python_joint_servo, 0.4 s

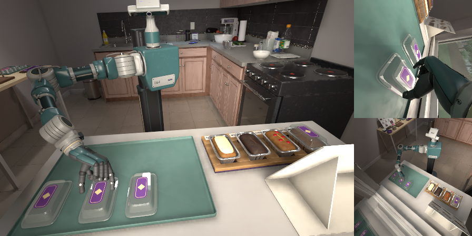R joints 102 91 -117 100 119 -32 -89, 513 -417 51, 52 -20 -83, 39 92 2, 53, tips 15 0 125, 15 93 126, 6 43 74, -10 40 65, -21 39 59. Torso joints 595. Base. Camera 989 -369 516, -78 40 -49, 48 88 -4
arm.servo_j([1.787, 1.590, -2.045, 1.747, 2.068, -0.566, -1.558])
arm.gripper.move(0.053)
arm.move_thumb(0.015, 0.000, 0.125)
arm.move_index(0.015, 0.093, 0.126)
arm.move_middle(0.006, 0.043, 0.074)
arm.move_ring(-0.010, 0.040, 0.065)
arm.move_little(-0.021, 0.039, 0.059)
torso.move(0.595)
base.move(0.000, 0.000, 0.000)

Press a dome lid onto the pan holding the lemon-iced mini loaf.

arm.servo_j([1.747, 1.571, -2.070, 1.733, 2.108, -0.507, -1.622])
arm.gripper.move(0.055)
arm.move_thumb(0.015, -0.001, 0.125)
arm.move_index(0.015, 0.094, 0.126)
arm.move_middle(0.006, 0.044, 0.074)
arm.move_ring(-0.010, 0.040, 0.066)
arm.move_little(-0.021, 0.039, 0.060)
